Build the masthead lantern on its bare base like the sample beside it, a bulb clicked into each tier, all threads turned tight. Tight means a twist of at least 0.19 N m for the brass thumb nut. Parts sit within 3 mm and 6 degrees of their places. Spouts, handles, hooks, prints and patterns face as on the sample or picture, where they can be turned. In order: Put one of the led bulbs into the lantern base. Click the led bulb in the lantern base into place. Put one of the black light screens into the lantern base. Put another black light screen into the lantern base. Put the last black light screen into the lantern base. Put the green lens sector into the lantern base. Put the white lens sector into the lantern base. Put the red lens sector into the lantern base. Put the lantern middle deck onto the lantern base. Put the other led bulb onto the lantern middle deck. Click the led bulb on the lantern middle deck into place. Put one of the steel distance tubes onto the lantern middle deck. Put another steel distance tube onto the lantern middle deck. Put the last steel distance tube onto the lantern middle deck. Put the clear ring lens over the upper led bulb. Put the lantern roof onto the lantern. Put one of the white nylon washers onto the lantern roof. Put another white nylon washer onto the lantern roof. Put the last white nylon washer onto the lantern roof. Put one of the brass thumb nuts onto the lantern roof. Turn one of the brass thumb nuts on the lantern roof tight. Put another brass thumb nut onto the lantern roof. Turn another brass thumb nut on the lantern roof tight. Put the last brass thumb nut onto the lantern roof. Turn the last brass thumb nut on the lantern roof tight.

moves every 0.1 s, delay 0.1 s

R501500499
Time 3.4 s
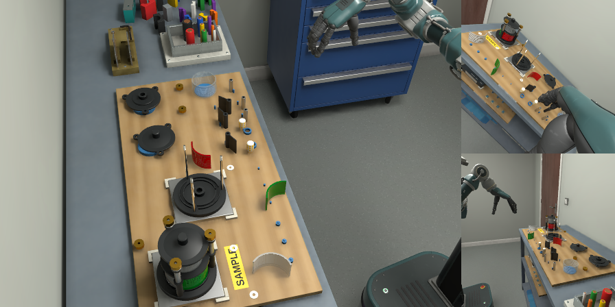C547 R570694530500600500408500460096t515488623i521606624m504606625r487607622l472604602e638701577

R501497499
R501490499e501492500
R501482499e501483500
R501476499e499479500
R501476499e498481500
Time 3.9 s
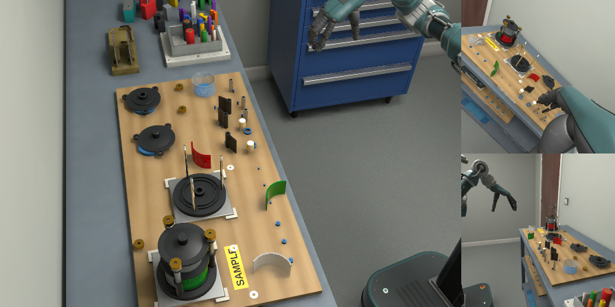C547 R570687530500600500408500460096t515488623i521606624m504606625r487607622l472604602e638695577

R501479499e500482500
R501482499e502483500
R501483499e502484500
R501483499e502484500
R501486499e504486500
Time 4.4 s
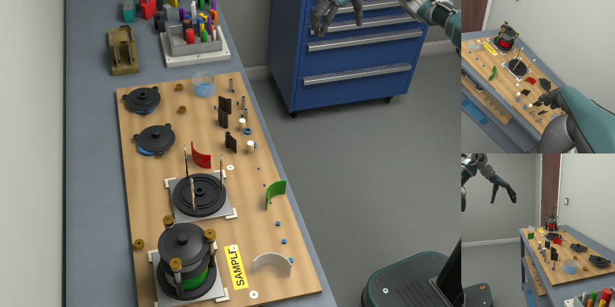C547 R570677530500600500408500460096t515488623i521606624m504606625r487607622l472604602e637685577

Re506491500
hold
R501500499
hold
hold
